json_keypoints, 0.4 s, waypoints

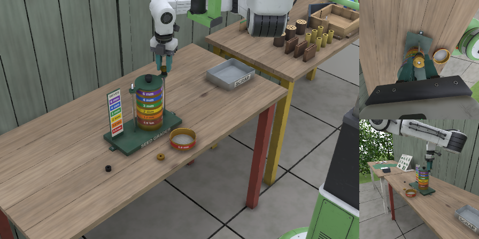R 717 75 256, 0 0 -100, -90 -44 0, 29. Base. Camera -408 1129 1201, 55 -56 -62, -71 -71 1
{"arm": {"points": [717.4, 75.1, 375.6, 739.3, 85.6, 255.6, 695.5, 64.2, 255.6]}, "base": [0.0, 0.0, 0.000]}

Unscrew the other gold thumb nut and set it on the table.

{"arm": {"points": [717.7, 75.1, 375.3, 722.0, 93.2, 255.3, 713.4, 56.8, 255.3]}, "base": [0.2, -0.2, 0.000]}
